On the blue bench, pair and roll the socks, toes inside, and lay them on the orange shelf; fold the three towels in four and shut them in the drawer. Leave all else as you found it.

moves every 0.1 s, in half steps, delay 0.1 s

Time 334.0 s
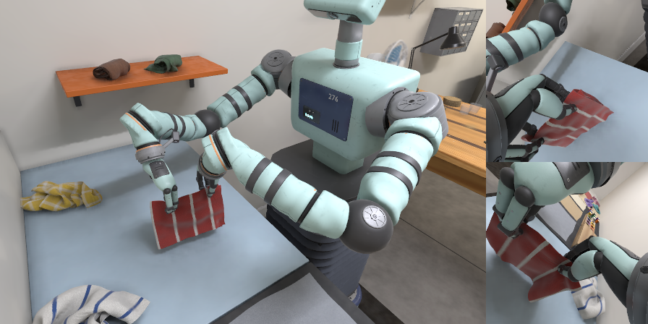C532 R460616381500600499553499415000t514536602i517549605m504547604e474600461 L482616395499600501553501415001t513466603i518452605m504453604e555589341

hold
hold
hold
hold
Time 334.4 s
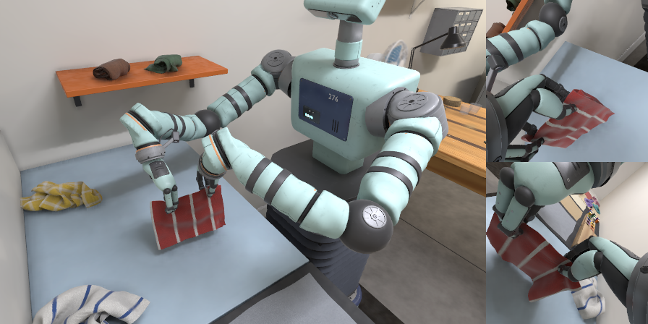C532 R460616381500600499553499415000t514536602i517549605m504547604e474600461 L482616395499600501553501415001t513466603i518452605m504453604e555589341

hold
hold
hold
hold
R511502515 L510502517
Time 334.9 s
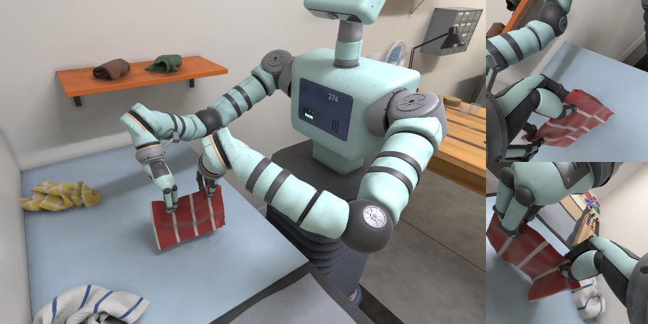C532 R460616381501600499553499415000t514536602i517549605m504547604e474600461 L482616395499600501553501415001t513466603i518452605m504453604e555589341

R520502531 L520502531
R523502537e501524527 L521502536
R521502536e502522526 L521502536
R522502535 L522504535
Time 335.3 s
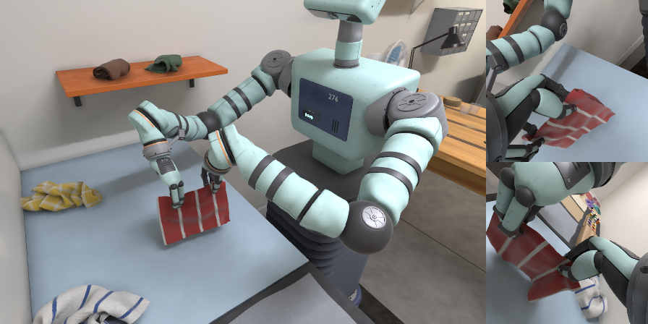C532 R464616388500600499553499415000t514536602i517549605m504547604e475605467 L485616401499600500553501415001t513466603i518452605m504453604e555590342

R522504535 L523504533
R521504534 L522502535
R522502535 L521502536
R522502535 L522504535
